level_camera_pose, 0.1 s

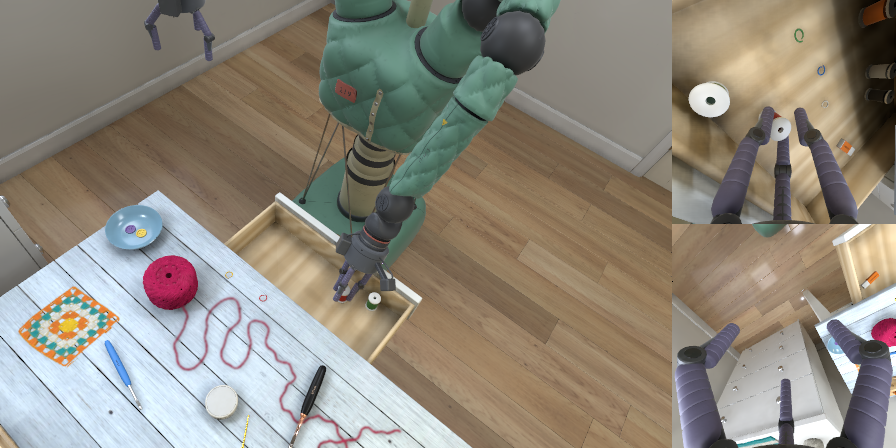R -215 570 806, 0 100 0, 78 0 -62, 102. L 137 914 464, -31 87 -39, -54 -50 -68, 29. Camera 956, 11 81 58, 99 -13 0
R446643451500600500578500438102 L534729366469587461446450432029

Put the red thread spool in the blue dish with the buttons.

L532724367469587461446450432018
